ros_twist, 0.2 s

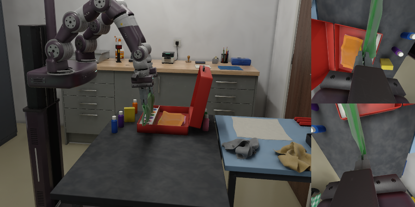R 476 -237 209, 9 -1 -100, 100 -1 9, 4. L 481 -42 209, 19 -10 -98, -98 1 -19, 8. Base. Camera 668 -1562 586, -10 96 -28, 99 11 1

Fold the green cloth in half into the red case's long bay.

right_twist: {linear: {x: 0.010, y: 0.025, z: 0.002}, angular: {x: 0.00, y: -0.02, z: 0.00}}
right_gripper: {position: 0.000}
left_twist: {linear: {x: 0.011, y: 0.021, z: 0.003}, angular: {x: -0.01, y: -0.03, z: 0.00}}
left_gripper: {position: 0.006}
cmd_vel: {linear: {x: 0.000, y: 0.000}, angular: {z: 0.00}}
